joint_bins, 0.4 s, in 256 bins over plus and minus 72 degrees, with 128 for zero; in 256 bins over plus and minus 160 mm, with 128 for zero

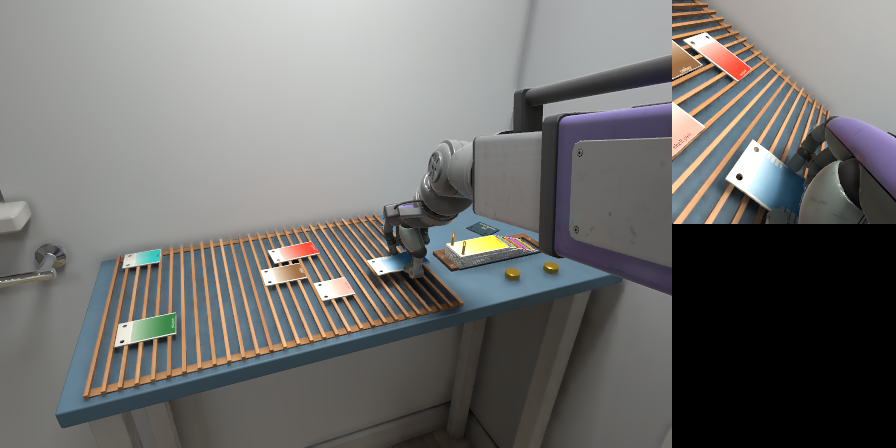R joints 10 73 97 9 -37 -14, 707 -80 25, 0 0 -100, 100 -1 0, 19, tips 16 21 105, 17 75 105, 7 35 83, -9 31 75, -18 31 67. Torso joints 692. Base. Camera 192 208 396, 84 -29 -45, -33 -94 -1

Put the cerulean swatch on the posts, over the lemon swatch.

140 136 135 138 118 111 47 128 128 128 128 128 128 128 128 128 128 128 128 128 128 128 128 128 128 128
